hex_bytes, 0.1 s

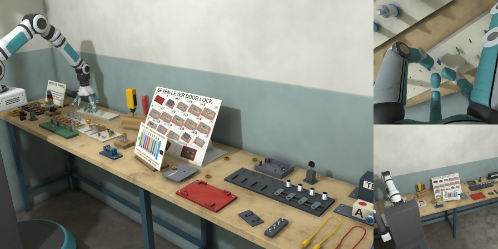R -646 707 2253, 0 100 0, 59 0 80, 21, tips 0 -18 133, 111 -36 130, 10 15 133, -11 14 133, -112 -36 130. Base. Camera 750, -2 35 94, 100 5 0

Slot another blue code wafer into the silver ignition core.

80A7ED834800800800DE7800800800800800800800800800800800800800800800800800800
